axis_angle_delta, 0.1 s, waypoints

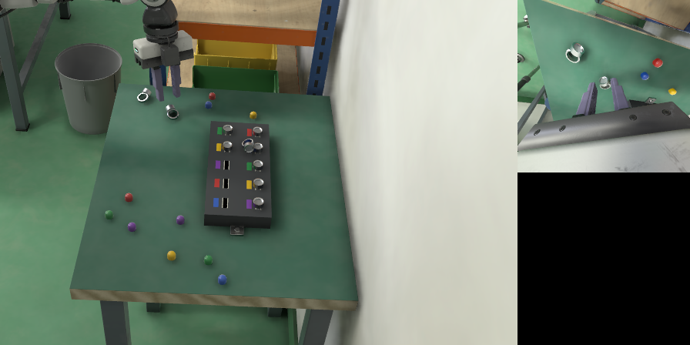R 702 196 845, 6 -22 -97, 96 27 0, 26. Camera 577 -927 1701, 21 69 -69, 97 -22 8

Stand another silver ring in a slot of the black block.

position: 0.0 -0.2 -1.1; rotation: 0.60 -0.38 -0.71 0.9
